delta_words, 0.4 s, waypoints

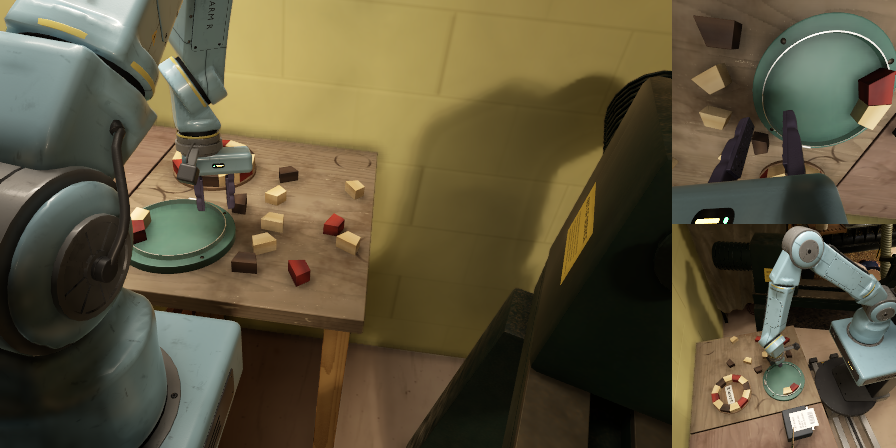R -179 441 657, 4 99 -14, -96 0 -28, 35. Camera 513, 5 58 81, 100 -8 0

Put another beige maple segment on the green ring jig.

R right 144 near 8 tipnear 4 ccw 25 tipright 2
